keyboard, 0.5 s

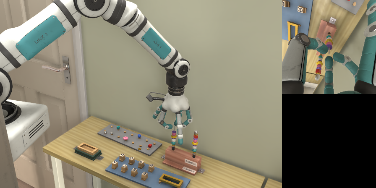R 128 675 1076, 0 100 0, 91 0 42, 17, tips 0 -16 132, 100 -32 139, 10 14 133, -9 13 133, -100 -32 139. Base. Camera 832, 0 44 90, 100 0 0

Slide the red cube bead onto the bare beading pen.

> a43 r33 w39 q32 z5 index 6 -3 -6 little -5 -2 -4
